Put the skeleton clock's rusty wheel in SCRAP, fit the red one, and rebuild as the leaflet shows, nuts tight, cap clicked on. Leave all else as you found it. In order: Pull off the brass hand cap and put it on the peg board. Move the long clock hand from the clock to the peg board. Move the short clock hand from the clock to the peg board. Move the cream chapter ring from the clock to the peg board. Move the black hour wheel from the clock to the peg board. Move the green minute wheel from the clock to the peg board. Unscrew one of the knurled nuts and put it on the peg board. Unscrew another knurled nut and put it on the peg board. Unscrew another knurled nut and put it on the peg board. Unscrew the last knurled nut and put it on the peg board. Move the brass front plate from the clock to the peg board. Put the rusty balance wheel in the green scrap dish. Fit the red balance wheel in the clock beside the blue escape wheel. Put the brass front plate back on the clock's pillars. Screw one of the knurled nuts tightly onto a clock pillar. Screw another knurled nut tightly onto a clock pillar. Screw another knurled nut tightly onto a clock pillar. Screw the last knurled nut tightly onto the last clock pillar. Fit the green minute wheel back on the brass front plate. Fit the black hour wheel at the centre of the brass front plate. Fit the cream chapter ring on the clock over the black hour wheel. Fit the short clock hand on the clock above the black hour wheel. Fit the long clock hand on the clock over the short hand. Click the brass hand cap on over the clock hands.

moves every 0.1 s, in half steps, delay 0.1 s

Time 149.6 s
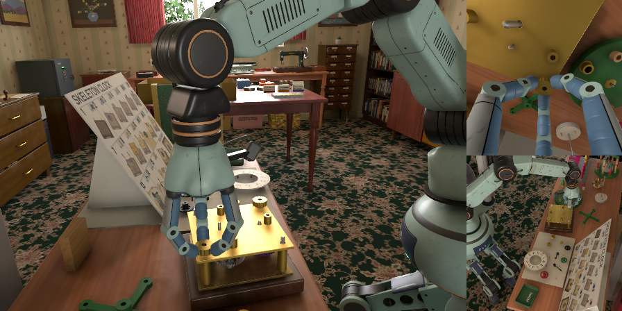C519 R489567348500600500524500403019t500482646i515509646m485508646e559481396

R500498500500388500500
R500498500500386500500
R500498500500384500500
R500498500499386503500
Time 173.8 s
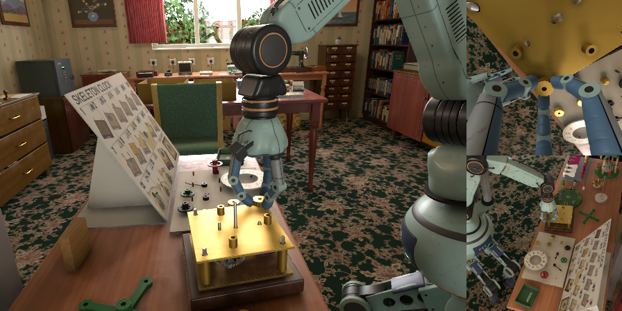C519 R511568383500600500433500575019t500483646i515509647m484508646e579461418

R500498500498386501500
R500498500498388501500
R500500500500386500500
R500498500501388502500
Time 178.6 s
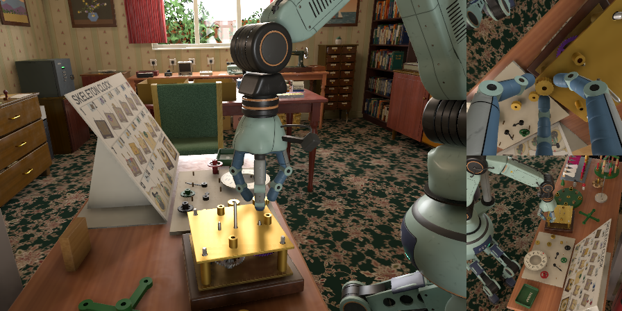C519 R511567383500600500406500466030t500477647i520511647m480512647e579461418

R500500500500612500500
R500500500500612500500
R500500500500614500500
R500500500499612498500
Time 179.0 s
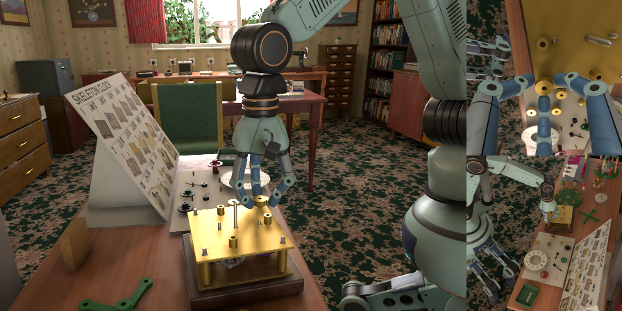C519 R511567383500600500412500548030t500477647i520511647m480512647e579461418

R500500500499612498500
R500500500502614499500
R500500500502612499500
R500500500500612500500
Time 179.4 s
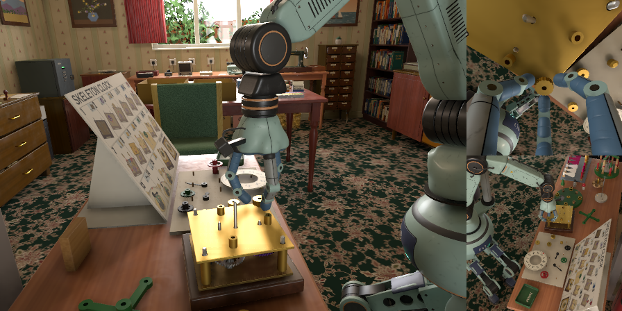C519 R511567383500600500477500597030t500477647i520511647m480512647e579461418

R500500500500612500500
R500500500500614500500
R500500500500606500500
R500500500500566500500
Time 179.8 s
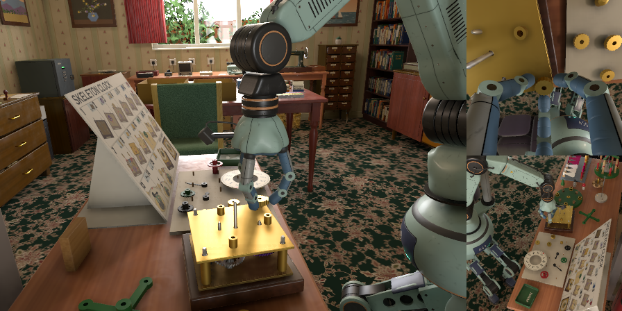C519 R511567383500600500558500581030t500477647i520511647m480511647e579461418

hold
hold
hold
hold
hold
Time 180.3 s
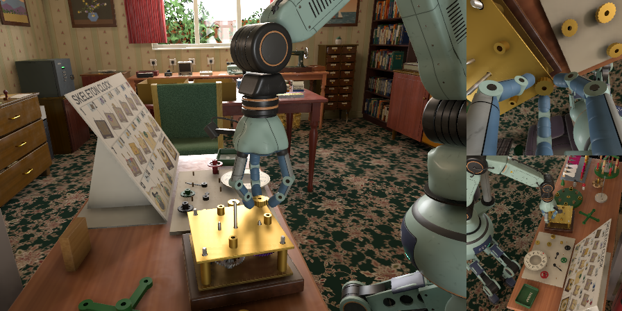C519 R511567383500600500579500561030t500477647i520511647m480512647e579461418

R500502500
hold
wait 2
R500500500502496499500t500506500i495497500m505497500
R500502500502486499500
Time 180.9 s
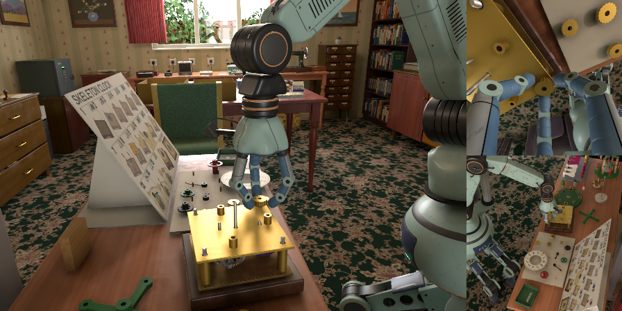C519 R511567383500600500579500562030t500477647i520511647m480511647e579461418

R500502500500448500500t500506500i495497500m505497500
R501500502498410501500t500501500i499500500m505497500
R501500502498392501500t500504498i496497498m505498498
R500500500500388500500t500509496i491494495m509495495
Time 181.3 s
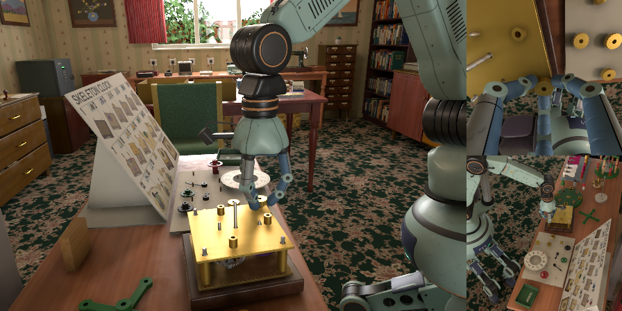C519 R511567383500600500542500591022t500481648i517510647m484509648e579461418

R500500500500386500500t500513494i486492492m514493492
R500500500500386500500t500513494i485492492m514492492
R500498500500386500500
R500498500500388500500i486492493
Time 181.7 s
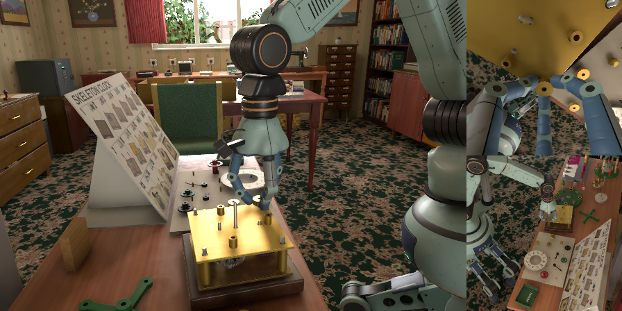C519 R511568383500600500460500592019t500482647i516509646m485509647e578461418

R501498502498386501500
R501498502498386501500
R501498502500388500500
R500498500500388500500
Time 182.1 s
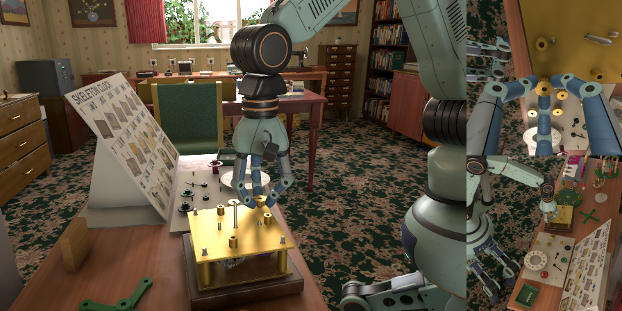C519 R511567383500600500405500531019t500482647i516509646m485509647e579461418

R500498500500386500500
R500498500500386500500
R500498500500388500500
R500498500498388501500
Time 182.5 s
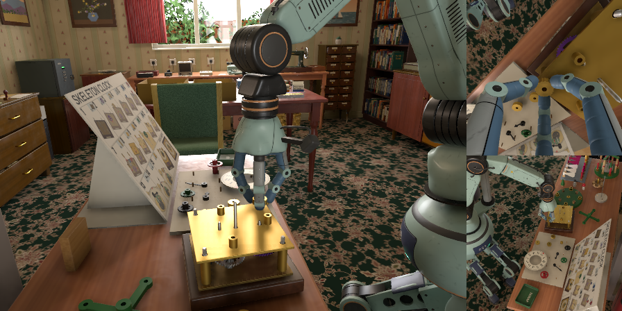C519 R511567383500600500414501450019t500483647i516509646m485509647e579461418

R501498502498386501500
R501498502500386500500
R500498500500386500500
R500498500500386500500
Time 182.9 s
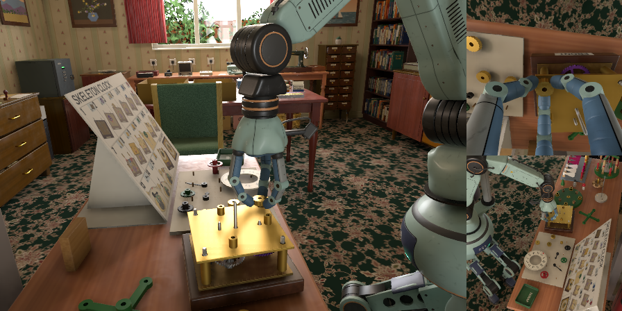C519 R511567383500600500480500402019t500483647i515509646m485509647e579461418

R500498500500388500500
R500498500500388500500
R500498500498386501500
R500498500498386501500
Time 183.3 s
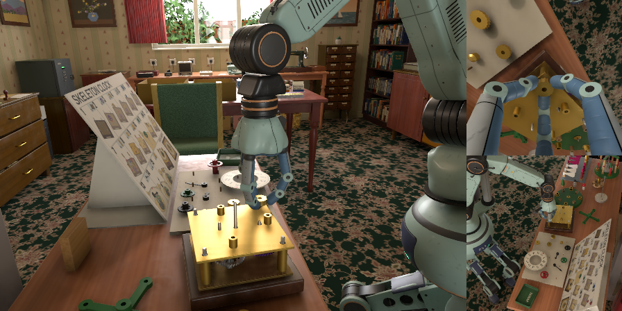C519 R511567383501600500560500420019t500483647i515509646m485509647e578461418

R502498499501386502500
R502498499501386502500
R500498500500388500500
R500498500500394500500
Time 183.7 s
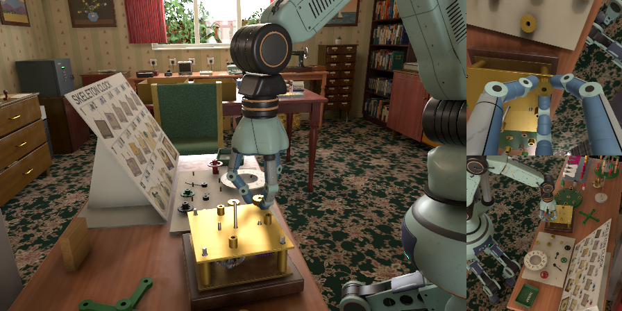C519 R511567383500600500600500492019t500483647i515509646m485509647e579461418

R502498499498434501500
R502498499498474501500
R502498499500496500500
hold
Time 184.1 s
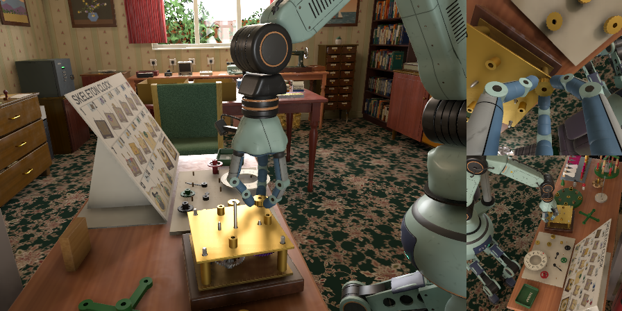C519 R511567383500600500595500532019t500483647i515509646m485509647e579461418

Rt500508496i490494495m511493494
R501498502500502500500t500503499i496498498m504498498
R500498500500506500500t500499500i501501500m499501500
R500498500500508500500t500497500i503502500m497502500
R500498500500516500500t500496500i504502500m496502500
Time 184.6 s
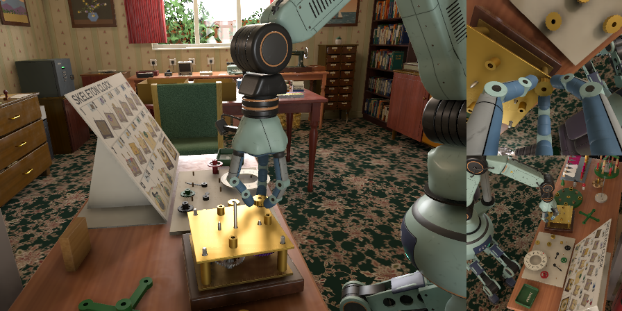C519 R511567383500600500595500530021t500481647i516509647m484509647e579461418

R500500500500554500500
R500500500499596498500
R500500500499616498500
R500500500502618499500
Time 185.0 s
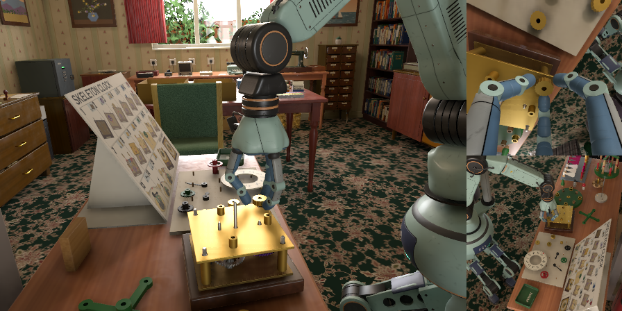C519 R511567383500600500600500491029t500477647i520511647m480511647e579461418

R502500499502618499500
R500500500500620500500
R500500500500620500500
R500500500500618500500
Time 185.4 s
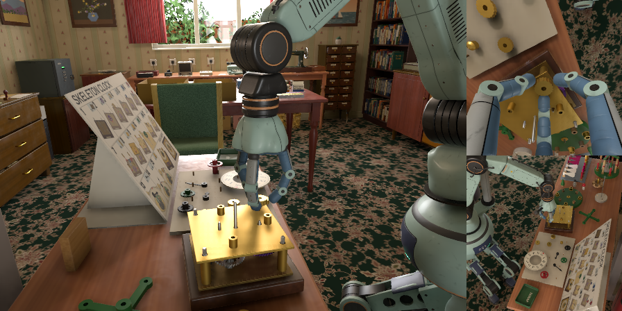C519 R511567383500600500555500417030t500477647i520511647m480511647e579461418

R500500500502620499500
R500500500501620497500
R500500500499618498500
R500500500500620500500
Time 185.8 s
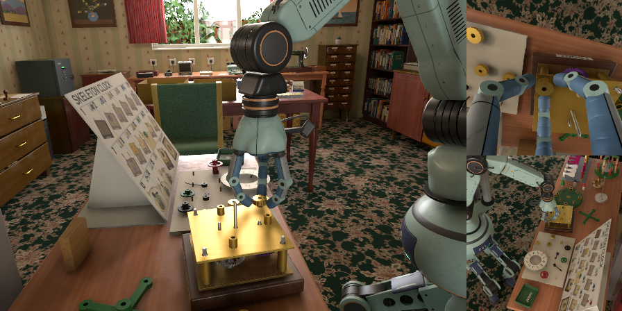C519 R511567383500600500470501405030t500477647i520511647m480511647e579461418

R500500500500618500500
R500500500500620500500
R500500500500620500500
R500500500500618500500
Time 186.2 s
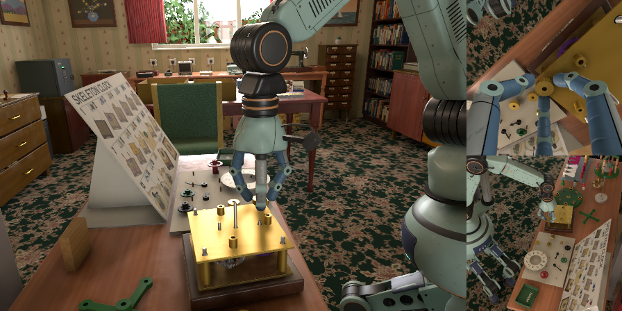C519 R511567383500600500407500464030t500477647i520511647m480511647e579461418

R500500500500618500500
R500500500502620499500
R500500500501620497500
R500500500500620500500
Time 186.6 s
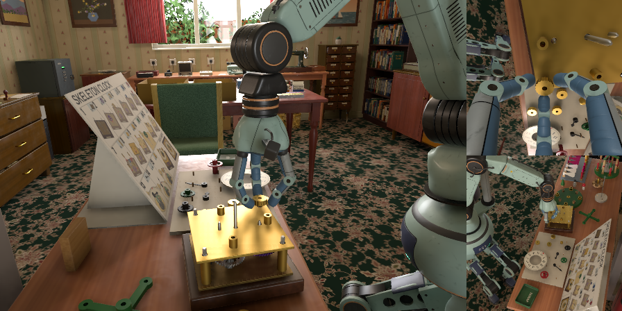C519 R511567383500600500413500550030t500477647i520511647m480511647e579461418

R500500500500620500500
R500500500500618500500
R500500500500618500500
R500500500500618500500
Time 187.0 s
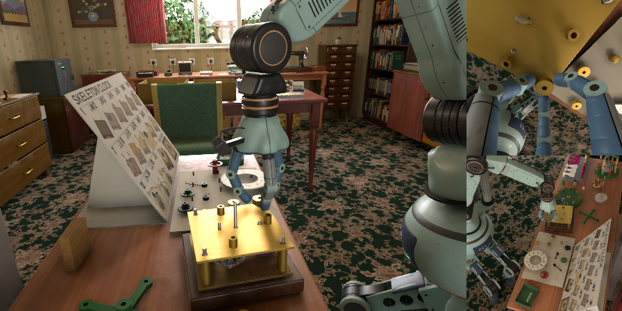C519 R511567383500600500485500599030t500477647i520511647m480511647e579461418

R500500500502620499500
R500500500502610499500
R500500500500570500500
R500500500500526500500
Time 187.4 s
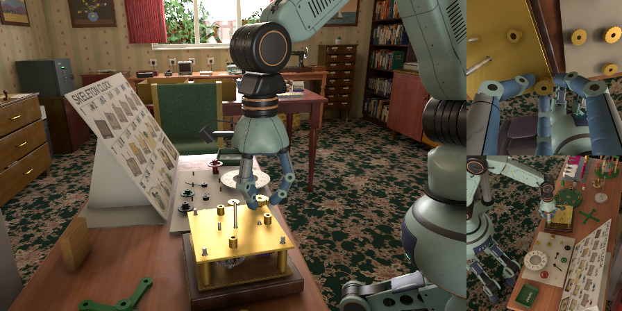C519 R511567383501600500565499576030t500477647i520511647m480511647e579461418

hold
hold
R500502500500494500500t500506500i495498500m506497500
R500502500500484500500
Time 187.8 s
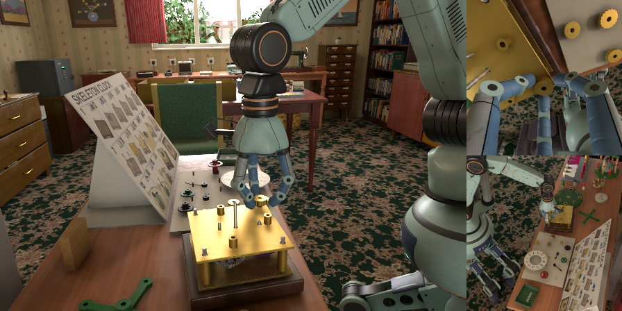C519 R511567383501600500574499568030t500477647i520511647m480511647e579461418

R500500500498448501500t500506500i495497500m506497500
R500500500499410503500t500501499i495497500m502499499
R500500500501394502500t500505498i495497498m506496497
R500500500500390500500t500510495i490494494m513493493
